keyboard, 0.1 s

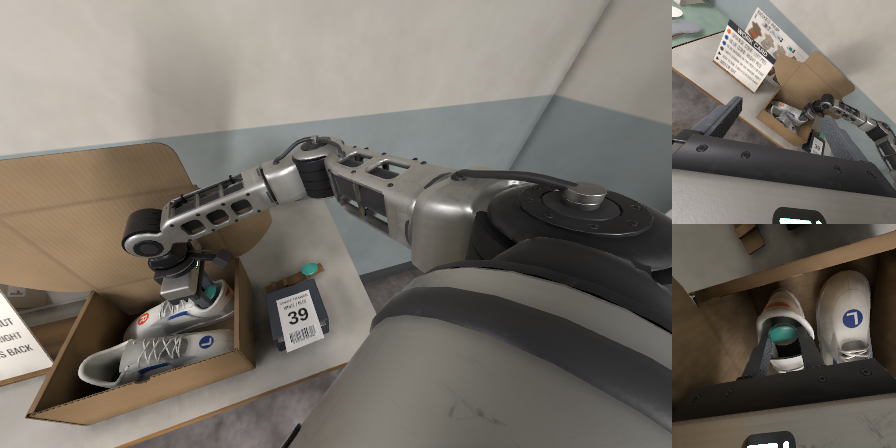R -291 459 258, -2 100 7, 29 7 -96, 36. L -360 65 -167, -41 48 78, 75 -31 58, 110. Base. Head -48 44. Camera 552, 0 69 73, 100 0 0

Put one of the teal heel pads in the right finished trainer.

R> f6 x10
